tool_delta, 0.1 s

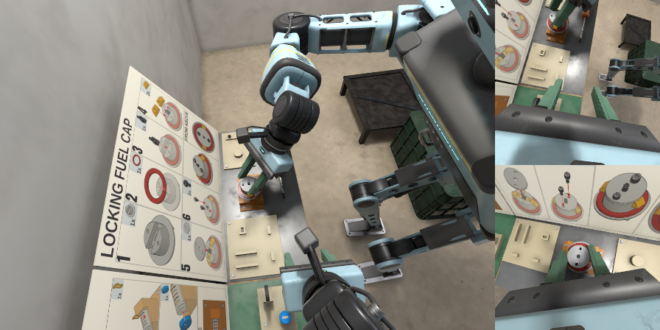R -39 588 313, -50 82 -29, -50 0 86, 40. L 71 522 118, -5 82 58, 100 -1 9, 56. Base. Camera 649, -6 85 52, 100 7 0

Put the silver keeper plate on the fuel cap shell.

R499501501500500500484 L500500500500500500500
